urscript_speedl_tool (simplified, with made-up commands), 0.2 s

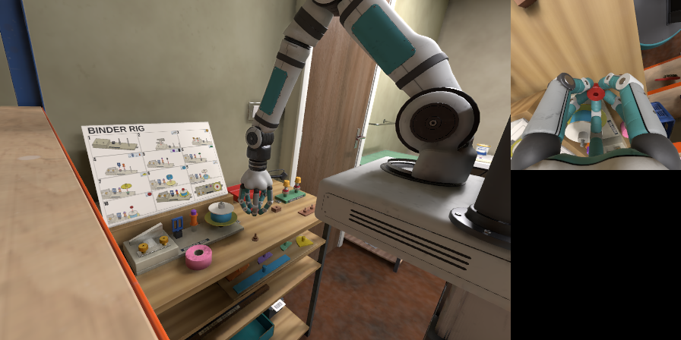R 23 381 720, 0 100 0, -58 0 -82, 23, tips 0 -20 146, 19 -6 146, 12 16 146, -11 16 147, -19 -6 146. Base. Camera 458, 2 31 95, 100 -7 0

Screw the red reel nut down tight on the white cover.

speedl(in_tool([-0.105, 0.082, -0.090, -0.02, 0.03, -1.66]), a=5)
rq_move(241)
set_thumb([0.000, 0.000, 0.000])
set_index([0.000, 0.000, 0.000])
set_middle([0.000, 0.000, 0.000])
set_ring([0.000, 0.000, 0.000])
set_little([0.000, 0.000, 0.000])
set_base([0.000, 0.000, 0.00])
